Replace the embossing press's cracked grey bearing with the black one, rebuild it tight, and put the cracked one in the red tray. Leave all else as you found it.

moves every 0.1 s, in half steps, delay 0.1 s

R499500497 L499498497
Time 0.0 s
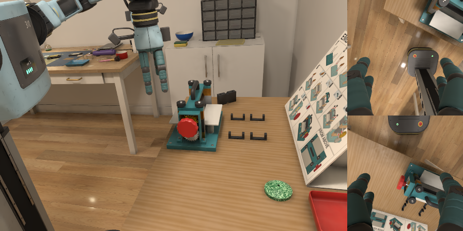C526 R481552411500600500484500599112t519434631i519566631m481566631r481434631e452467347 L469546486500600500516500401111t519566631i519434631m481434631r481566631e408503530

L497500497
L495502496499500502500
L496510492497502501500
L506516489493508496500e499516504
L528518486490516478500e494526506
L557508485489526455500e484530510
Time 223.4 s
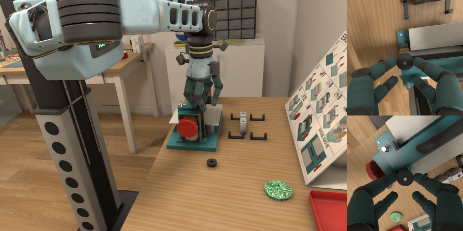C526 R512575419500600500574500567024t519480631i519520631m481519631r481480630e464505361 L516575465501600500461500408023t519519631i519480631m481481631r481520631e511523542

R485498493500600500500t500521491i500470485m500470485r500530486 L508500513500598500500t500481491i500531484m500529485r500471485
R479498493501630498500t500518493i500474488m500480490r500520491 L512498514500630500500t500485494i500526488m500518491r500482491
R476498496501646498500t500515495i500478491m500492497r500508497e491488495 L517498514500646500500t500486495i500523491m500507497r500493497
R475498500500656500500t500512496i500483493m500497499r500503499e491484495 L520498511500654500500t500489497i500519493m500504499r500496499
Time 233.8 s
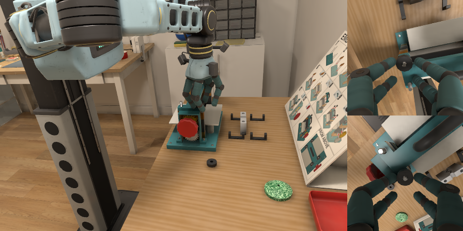C526 R512575419500600500575500566025t518480631i519521631m481522631r481479631e464505361 L516575465500600500460500408027t519522631i519479631m481479631r481521631e511523541

R498498499500500500500t500505499i500492498m500493499r500508498 L497498501500500500500i500506498m500505499r500494498
R493500496501538498500t500513495i500480492m500481493r500520492 L500498506500538500500t500488496i500520492m500519493r500480492
R487500494501578498500t500520491i500470485m500472486r500528485 L505498510500578500500t500480491i500532484m500530485r500469484
R481500494501616498500t500515493i500476489m500482491r500518491 L508498513500616500500t500482493i500529487m500524488r500475488e498488514
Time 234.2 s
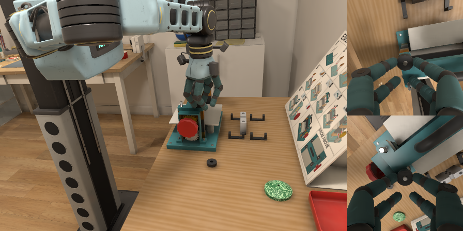C526 R512575419500600499583500555020t518482630i519518630m481507626r481495626e464505361 L516575466500600500448500415020t519518630i519482630m481493626r481505626e511523542

R477498495500640500500t500513495i500480492m500494498r500505498 L513498512500640500500t499485494i500526489m500512494r500488494
R475498498502652501500t500509498i500485495m500499501r500500501 L517498512499652497500t499488496i500521492m500507497r500493497
R474498502502658501500t500508498i500487496m500501501r500499501e494488498 L520498509499656497500t500491497i500518494m500504499r500497499
R476498509500660500500t500507499i500489497m500503502r500497502 L522498503501658498500t500493498i500515495m500501500r500499500
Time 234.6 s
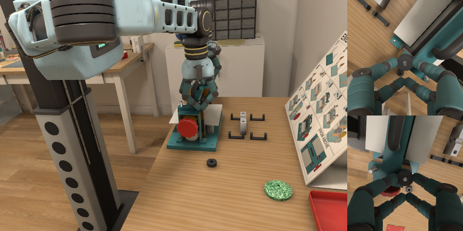C526 R508575418500600500598500479021t518482631i519519631m481508627r481494627e462504359 L519575468500600500403500477020t518518630i519481630m481493627r481505626e510522544

R477498514500660500500t501506499i500491498m500505502r500496502 L521498498500658500500t500494499i500512497m500499501r500502501
R482498517500660500500t501504499i500493498m500506502r500494502 L521498492500660500500t500496499i500509498m500497502r500504502
R485500520501658498500t500503499i500494498m500506502r500494502e506488508 L519498487500658500500t500497499i500507498m500495502r500505502
R489500520501650498500i500495499m500505502r500494502e510490514 L515498486501650498500t500497499i500505498m500494502r500505502
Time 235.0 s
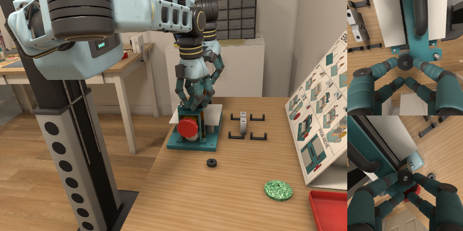C526 R505575420500600499546499411022t519481631i519519631m481513629r481489629e462502360 L523575467500600500420500560022t519519631i519481631m481491628r481508628e511521542

R493498521500634500500t500502500i500497499m500503501r500497501e510488514 L511498485501632498500t500498499i500504499m500496501
R495498515500594500500t500501500i500499500m500499500r500501500e509492511 L506498489500592500500t500499500i500501500m500501500r500499500
Rt501499500i500501500m500498499r500502499 L502498494500552500500t500501500i500499500m500503499r500498499
Rt500497500i500503500m500500499r500500499 Lt500503500i500497500m500500499r500500499
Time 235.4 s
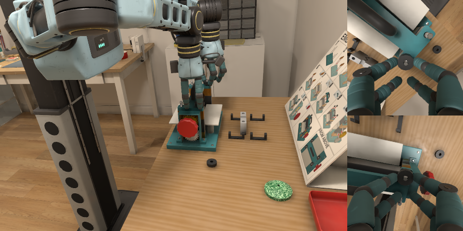C526 R505575423500600499489499401024t518480631i519520632m481515630r481487629e463501362 L525575465500600500467500594024t519521631i519481631m481488629r481510629e512520540

R500500500500500500500t500495500i500505500m500504500r500497500 L497500501498500499500t500505500i500495500m500497500r500503500
R508500496500462500500t500494500i500506500m500508501r500491501 L494500504500462500500t500506500i500494500m500489501r500511501
R515500492500422500500t500497500i500503500m500509502r500490502 L493500510500422500500t500502500i500496500m500489502r500512502
R516500490500384500500m500507501r500491501 L487500515500384500500i500498500m500490502r500511502
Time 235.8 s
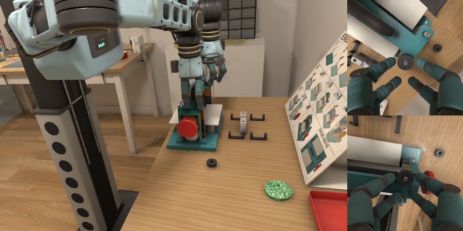C526 R506575422500600499503499400035t518475631i519526632m481520630r481481630e464501362 L524575465500600500454500589034t519526631i519475631m481482629r481517629e511521541

R512500489500360500500e501510498 L482500515500362500500r500507502
R505498485500348500500r500496501 L478498510500350500500
R502498482500344500500m500502501 L476498503500344500500e499500502
R504498480500342500500 L479498493500342500500m500499500r500502500
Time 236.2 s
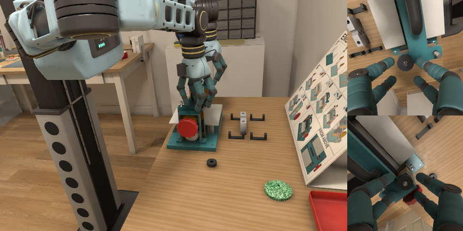C526 R507575420500600500573500432035t518475631i519526632m481524631r481475631e463503361 L521575467500600500405500530034t519525631i519475631m481476631r481524631e511521543

R510500482500340500500m500501500 L483500486500340500500m500499500
R516500488500340500500e504512501 L486500485499340502500r500501500
R518500495500342500500e508508507 L487500489499342502500
R518498504500350500500e512506510 L480498496500352500500
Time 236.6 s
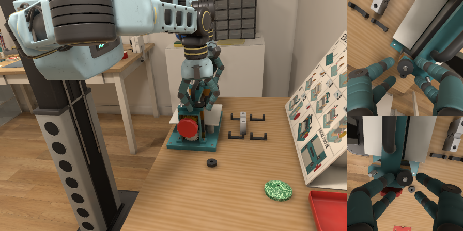C526 R510575418500600500599500513035t518475631i519526632m481525631r481475631e462505360 L519575465500600500416500446034t519525631i519475631m481475631r481525631e511522541

R517498507498366499500t500506500i500494500m500495500r500505500e515508513 L474498502500368500500t500496500i500505500m500504500r500495500
R510498507498406499500e512506510 L478498503500406500500
Ri500494500r500505500e510502509 Lt500496500i500505500m500504500r500495500
R501500503500480500500t500503499i500495499m500496499r500504499 L494500500t500499500i500502500m500501500r500499500
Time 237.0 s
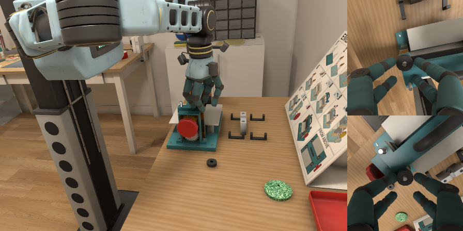C526 R512575419500600499575500566025t518480632i519521632m481521631r481479631e464506361 L516575465500600500461500408026t519521631i519479631m481479631r481521631e511523541

R498500499500500500500t500508497i500488496m500489497r500512496 L496500501500500500500t500492498i500513496m500512496r500487496
R493500496500538500500t500512496i500482493m500484494r500517494 L501500504500538500500t500483493i500526488m500525489r500475489
R487498494500578500500t500510496i500485494m500487495r500513495 L503498509500578500500t500478490i500534482m500533483r500467483
R481498494501618498500t500510497i500485495m500493498r500507498 L508498513500616500500t500482492i500530485m500521489r500479489
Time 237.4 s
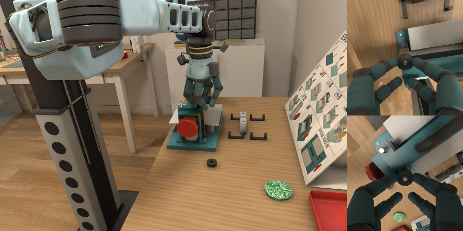C526 R512576419500600499583500555021t518482631i519519631m481508627r481492627e464505361 L516575466500600500448500414020t519518630i519482630m481494625r481505626e511523542

R477498495501640498500t500508498i500489496m500501501r500499501e490492493 L514498515501640498500t500485495i500526489m500510496r500490496
R475498498501652498500t500506498i500492497m500505502r500495502e490488493 L517498512499652497500t500488496i500522491m500506498r500494497
R474498502502656501500t500504499i500494498m500506502r500494502e494488498 L520498509498658499500t500490497i500519493m500504499r500496499
R476498509502658501500i500495498m500507502r500493502 L522498503500658500500t500492498i500515495m500501500r500499500
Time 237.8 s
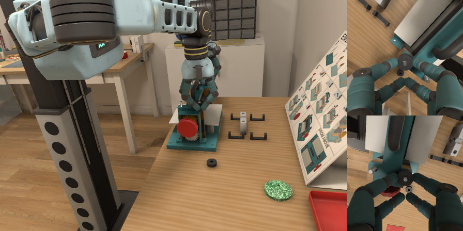C526 R508576418500600500598499479022t518481631i519519631m481511628r481490628e462504359 L519575468500600500403500477020t519518630i519481631m481494626r481506626e510522544

R477498512502660501500t500503500i500496499m500506502r500494502 L522498497500658500500t500494499i500512496m500498501r500502501
R480498517500660500500 L521498492501660498500t500495499i500509497m500496502r500504502
R485498520500658500500t500504499i500494499m500501501r500499501e507486511 L519498487501658498500t500496499i500507498m500494502r500506502
R489498522500650500500 L514498483499650497500t500497499i500505498m500494502r500506502
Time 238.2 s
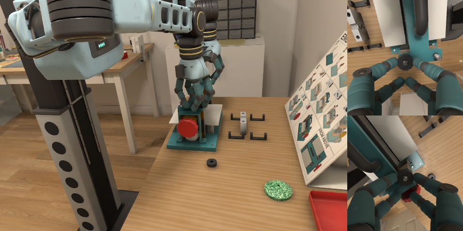C526 R505576420500600500547500412023t518481631i519520631m481516630r481485630e462503360 L523575467500600500420500560021t519519631i519481631m481490628r481509628e511521542

R494498519500634500500t500502499i500496499m500501500r500499500 L509498484500632500500t500498499i500504499m500496501r500504501
R496500513500594500500t500501500i500499500m500501500r500499500 L506498487500592500500t500499500i500501500m500501500r500499500
Rt500499500i500501500 L502498492500552500500t500501500i500499500m500503499r500497499
Rt500497500i500503500m500503500r500497500 L499498497t500503500i500497500m500501499r500499499
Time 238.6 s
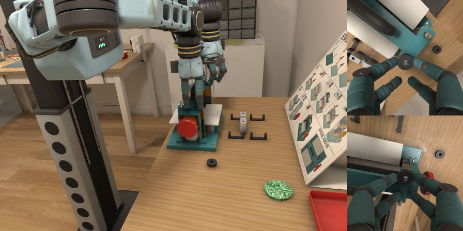C526 R505576423500600500489500401024t518481631i519521632m481516630r481484630e463501362 L525575465500600500467500594024t519520631i519480631m481488629r481511629e512521540

Rt500495500i500505500m500505500r500495500 Lt500505500i500495500m500497500r500503500
Rt500494500i500506500m500507501r500493501 Lt500506500i500494500m500490502r500511502
Ri500503500r500494501 Lt500502500i500497500m500489502r500512502
R497498501t500498500m500504501r500495501 Lm500490502r500510502
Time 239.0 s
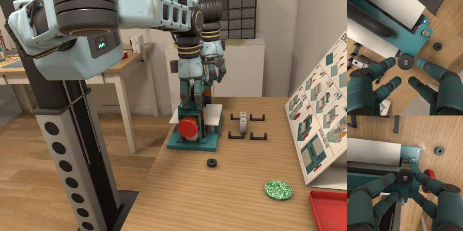C526 R505576423500600500487500401035t518475631i519526632m481522631r481478631e463501362 L525575465500600500470500595034t519526631i519475631m481482630r481518630e512521540

Rm500503500 Lt500499500r500507501
Rm500502500 Lm500496501
hold
hold
R497498501
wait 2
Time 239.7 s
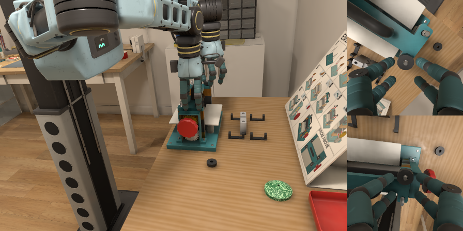C526 R505575423500600500487500401036t518474631i519526632m481525631r481476631e463501362 L524575465500600500469500595033t519525631i519475631m481476631r481524631e512521540

R507500498500462500500 L496500507500462500500
R517500493500422500500 L492500512500422500500
R518500491500382500500 L487500515500382500500e496500513
R512500489500360500500 L482500515500360500500e496500513
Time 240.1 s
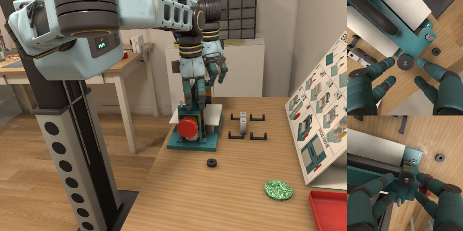C526 R507575422500600500519500402036t518474631i519526632m481525631r481476631e464502362 L524575466500600500440500580033t519525631i519475631m481476631r481525631e511521542

R505498485500348500500 L478498510500348500500e498498508
R502498482500344500500 L476498503500342500500
R504498480500342500500e491508489 L479498493500342500500
R508500482500340500500e496506494 L483498486500342500500
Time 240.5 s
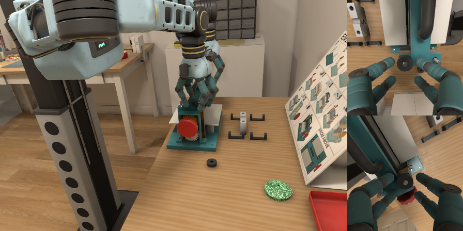C526 R508575420500600500586500449036t518474631i519526632m481525631r481476631e463504360 L521575467500600500400500508033t519525631i519475631m481476631r481525631e511521543

R514500488500340500500 L486500485500342500500
R518500495500342500500 L487500489500342500500
R520498504500350500500 L480500496500350500500
R517498507500366500500t500506499i500494499m500496500r500505500 L475500500500366500500t500495500i500505500m500505500r500496500
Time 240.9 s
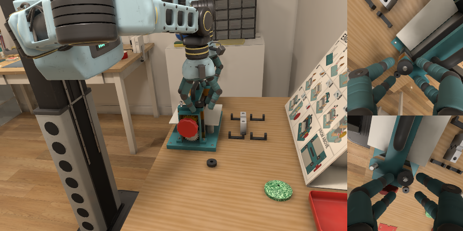C526 R510575418500600500594500533036t518474631i519526632m481525631r481476631e463505360 L519575465500600500429500430033t519525631i519475631m481476631r481525631e511522541

R510500507500406500500 L478498503500406500500
Ri500494500m500496500r500505500 Li500505500
R501500503500478500500t500504500i500495500m500496500r500505500 L494498500t500495500i500505500m500505500r500496500
Rt500504500i500495500m500496500r500505500 Lt500495500i500505500m500505500r500496500
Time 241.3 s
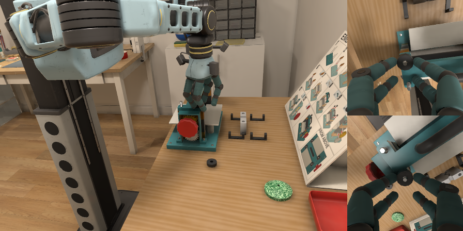C526 R512575419500600500573500568024t518480631i519520631m481521631r481481631e464506361 L516575465500600500463500407024t519520631i519480631m481481631r481521631e511523541

Rt500499500i500499500m500496500 Lt500501500i500501500
Rt500501500i500498499m500499500r500501500 L497500501t500499500i500502499m500501500r500499500
Rt500513495i500479491m500482493r500519492 Lt500487495i500521492m500517493r500483494
Rt500526488i500463478m500466480r500534479 Lt500475488i500536480m500532481r500468482
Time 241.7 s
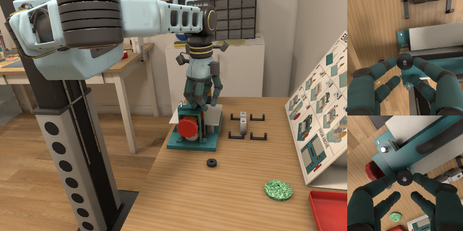C526 R512575419500600500573500569022t518480631i519518631m481516630r481486630e464506361 L516575465500600500463500407022t519519631i519481631m481486630r481516630e511523541

Rt500531482i500456469m500460471r500540470 Lt500471484i500542472m500537474r500463475
Rt501527486i500460474m500474482r500525481 Lt500476488i500537479m500521486r500478486
Rt501526487i500461476m500475484r500524483 L497498501498498499500t500478490i500534481m500518489r500482489
R497498501500504500500t501525488m500476484r500523484 L497498501498504499500t499480491i500533482m500516490r500483490
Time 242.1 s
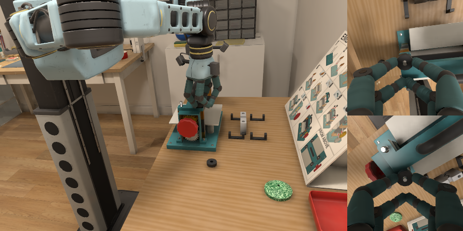C526 R512576419500600500573500569019t519482630i519517631m481506626r481496626e464507361 L516575465500600500463500407019t519517630i519482631m481496626r481506626e511523541

R494498498500528500500t500525488e498492499 L501498504498536499500i500532484m500516491r500484491
R490498497500556500500i500462478m500477485r500522485 L505498510500574500500t499481492i500531484m500515491r500485492
R487496496500580500500t499525489i500463478 L508498513500610500500t500481492
R485498495500596500500t500524489 L512498514500630500500i500530485m500514492r500486492
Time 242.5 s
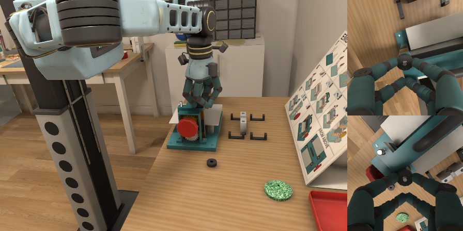C526 R511576419500600500587500550019t519482630i519518631m481506626r481496626e463505361 L517575466500600500436500423019t518517630i519482631m481496626r481506627e511523542

R482498496500604500500m500478486r500522486 L515498511500640500500
R482498498500606500500i500464479r500521486 L518498510500644500500t500482493i500529486
R481498500500608500500t500523490m500479487r500521487e493490496 L520498504500646500500m500513493r500487493
R480498502500608500500 L521498500498646499500i500528486
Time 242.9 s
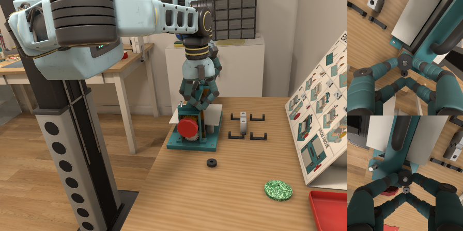C526 R509576418500600500600500495019t519482630i519518631m481506626r481496626e462505359 L520575468500600500401500490019t518517630i519482631m481496626r481506627e510522544

R481498507500612500500i500465480r500520487 L520498496498640499500m500512493e503492490
R480498508500616500500t500522490i500465481m500480488 L517498493499632497500e504492489
R482498511500620500500r500519488 L514498490501626498500t500483493i500527488m500512494r500489494e505492485
R483498513500620500500t501521491i500466482m500481489 L512498487501620498500e505494483
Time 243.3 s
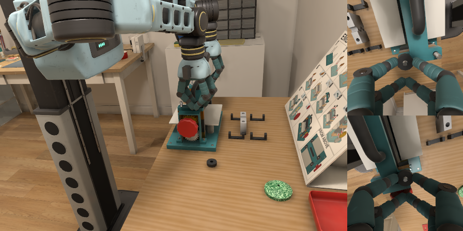C526 R506576419500600499578499437020t517482630i519518631m481506627r481496626e462503359 L523575467500600500420500560020t519518631i519482631m481495626r481506627e511521543

R486498512500608500500r500518489 L509498486500608500500i500526488m500511494e505494483
R488498511502590501500 L506498489500590500500
R488498505502560501500t501519492i500467482m500482489r500517489 L506498496501558498500
Rt500514495i500475489m500487493r500513493 Lt499487495i500519492m500508495r500492496
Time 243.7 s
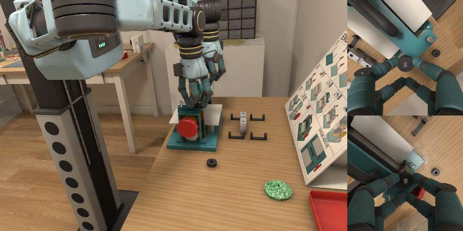C526 R506575421501600500537500407018t518484630i519518631m481506627r481496626e463502360 L524575465499600500460500592019t521518631i519483631m481495627r481506627e511520540

R485498500499512502500t500505498i500491497m500495498r500504498 Lt499496499i500507498m500503499r500497499
Rt500499500i500501500m500501500r500499500 Lt499501500i500499500m500499500r500501500
Rt500497500i500503500m500503500r500497500 Lt499503500i500497500m500497500r500503500
R492500498t500495500i500503499m500505500r500496500 Lt499504500i500495500m500495500r500505500
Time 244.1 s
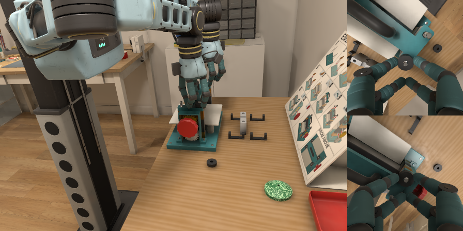C526 R505575421500600500532500405024t518482630i519522632m481508627r481494627e462502360 L524575465500600500465500594024t521521631i519481631m481494627r481508627e512520540

R496500499500502500500t500492500i500505499m500512502r500486502 Lt499506499i500493499m500487502r500511502
R500500500t500493501m500513503r500485503 Lt498506500i500495500m500485503r500513503
Rt500497501i500502500m500512503r500486503 Lt499502500m500487503r500512503
Rr500491502 Lm500491502
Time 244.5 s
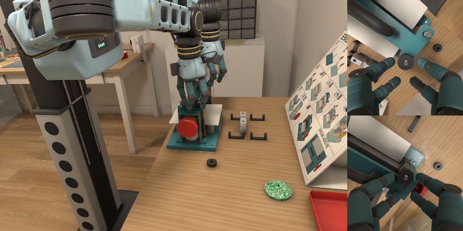C526 R505575421500600500531500405035t518474631i519526631m481520630r481482629e462502360 L525575465500600500465500594035t519527631i519475631m481481629r481520629e512520540

Rm500505501r500493502 Lr500505501
Rr500492502 Lm500497501r500503501
R501500503500494500500r500491502 L497498503500484500500
R511500506500486500500r500490502 L494498506500454500500
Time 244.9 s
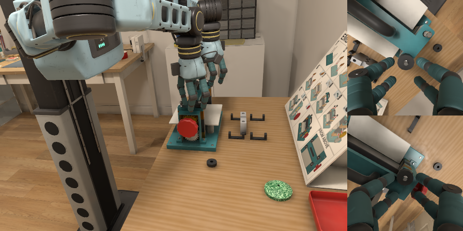C526 R505575421500600500531500405034t518475631i519525631m481524631r481479630e462502360 L524575465500600500464500593034t519526631i519475631m481476631r481524631e511520540

R509500505500480500500r500490502 L490498512500426500500
R499498497500474500500 L489500513498408499500
R490498493500478500500t500505500i500495500m500491500r500510500 L490500512498418499500t499490500i500505500m500504500r500495500
R488500492500484500500r500513499 L492500506500444500500
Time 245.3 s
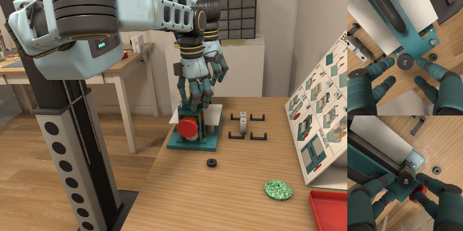C526 R506575421500600500542500409033t518476631i519525631m481524631r481471632e463503360 L523575467501600500428501569032t519524631i519475631m481476631r481524631e511521542

R491500495t500505500i500495500m500496500r500514499 Lt500495500i500505500m500504500
Rt500505500i500495500m500496500r500506499 L496498499500490500500t500501500i500505500m500504500r500495500
Rt500503500i500499500m500500501r500501500 Li500502500m500504500r500495500
Rt500512495i500479492m500481492r500519492 Li500500499m500504500
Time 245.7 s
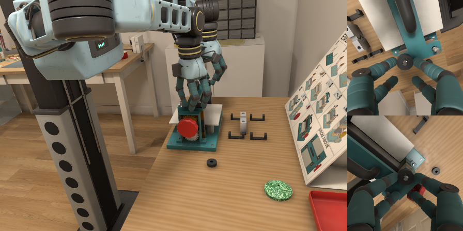C526 R505575420500600500546500411024t518481631i519522632m481517631r481483631e462503360 L523575467500600500420500560024t519521631i519480631m481481631r481518631e511521543

Rt500524488i500463479m500465479r500535479 Lt500493498i500509497m500508498r500492498
Rt500528484i500457472m500461473r500539473 Lt500479492i500529486m500526487r500474487
R497498503501514498500t500525487i500461476m500475483r500525482 L500498500500514500500t500469483i500544472m500539473r500461472
R496498507501540498500t500524488i500462478m500476485r500524484 L503498497500540500500t500468482i500544468m500535473r500465472
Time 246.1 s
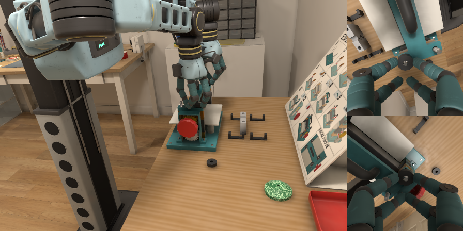C526 R505576421500600500544500410020t518483630i519519631m481505626r481495626e462503360 L523575467500600500421500561020t519518630i519482630m481494626r481505626e511521543

R495498509500562500500t500523489i500463479m500478486r500523485 L504498493500564500500t500471484i500542472m500527481r500473480
R494498511500576500500t500522490i500464481m500479487r500522486e507490511 L506498489500578500500t499473486i500540475m500525484r500476483
R496498511500576500500t501521491i500466482m500480488r500521488 L506498489500578500500t499474487i500539476m500523485r500477484
R498498512500570500500t501520491i500467483r500520488 L508498494500570500500t499475488i500537478m500522486r500478485
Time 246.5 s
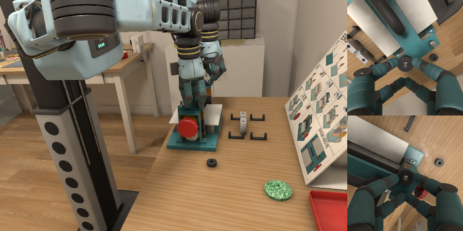C526 R504576422500600500510500400019t517483630i519519631m481505627r481495627e463502361 L523576465500600500448500585017t520517630i519484630m481495626r481504626e511521541

R501498509500552500500i500469484m500482489r500519489 L509498497500552500500t499476489i500534480m500521487r500479487
R500498506500532500500t502519492i500470485m500483490r500517490 L508498501t498477490i500533481m500520488r500480488
Rt501510496i500484494m500491495r500509495 Lt499488496i500518493m500510495r500489495
Rt500499500i500501500m500499500r500501500 Lt499500500i500501500m500500499r500500499
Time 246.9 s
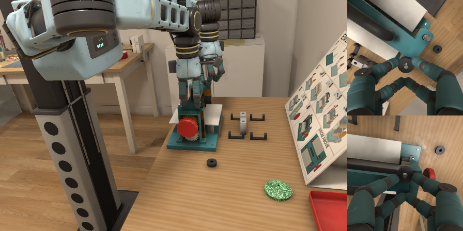C526 R503576423500600500487500401019t517483630i519518631m481506627r481495627e463501362 L523575464500600500468500595017t521518630i519484630m481494626r481505627e512521540

Rt500498500i500503500m500502500r500498500 Lt499502500i500498500m500498500r500502500
Rt500496500i500505500m500504500r500496500 Lt499504500i500496500m500496500r500504500
Rt501493500i500507500m500511501r500488501 Lt499505500i500494500m500490502r500511502
Rt501492501i500507500m500513503r500486503 Lt499506500i500493500m500487503r500514503
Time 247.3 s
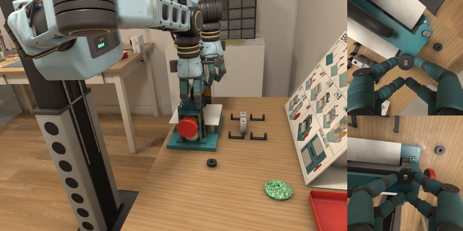C526 R505576423500600500486500401029t517478630i519523631m481510627r481490628e463501362 L525576465500600500468500595026t520522631i519480631m481490627r481509627e512521540

Rt501495501i500504500m500513503r500486503 Lt498505500i500495500m500487503r500513503
Rt501499500i500499500m500509502 Lt499501500i500498500m500490503r500510503
Rt501501500i500498500m500506501r500494501 Lt499499500
Rm500504501 Lr500504501
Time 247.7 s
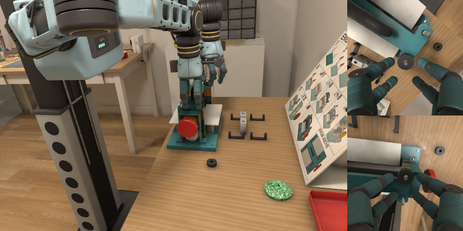C526 R504575423500600500486500401036t518474631i519526631m481522630r481477631e463501362 L525575465500600500469500595035t519526631i519475631m481477630r481522631e512521540

hold
Lm500499500
R497494501 L497488501m500499500
R497486501 L496468501
R497472501 L494450506500486500500t500502500i500497500m500497500r500503500
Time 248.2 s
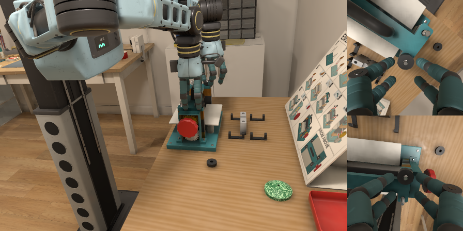C526 R504575423500600500486500401035t519475631i519525631m481525631r481476631e463501362 L525574465500600500469500595034t518525631i519475631m481476631r481525631e512520540

R498460499 L488438517500458500500m500497500
R500456485500482500500t500498500i500502500m500503500r500497500 L481448532500426500500
R506460460500452500500 L474472542500402500500i500499500e489484541
R512474435500420500500 L470498547500388500500
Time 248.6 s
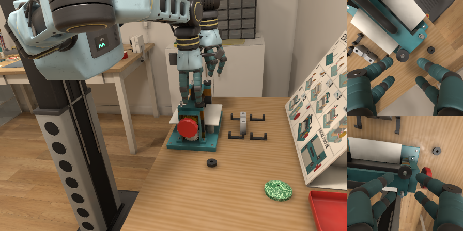C526 R505569421500600500495500400037t519473631i519526631m481526631r481474631e461499360 L522566469500600499440501580038t519527631i519473631m481473631r481527631e510517544

R516490417500398500500 L468516548500382500500
R517504409498388499500e460518462 L468522548501378503500
R518514405498386499500e462518467 L470524549501378503500
R518526405498384499500 L470524549499378502500
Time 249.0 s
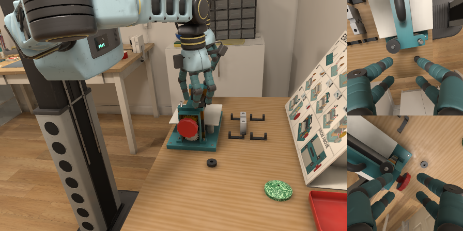C526 R508568407500600500550500414038t519473631i519527631m481527631r481473631e454502354 L518569476500600500404500527038t519527631i519473631m481473631r481527631e507517552

R518540405498384499500 L469526551500378500500
R515564414498394499500 L467526550500378500500
R512592430498414499500 L467528550501376503500
R507612452498440499500 L470542549501380503500
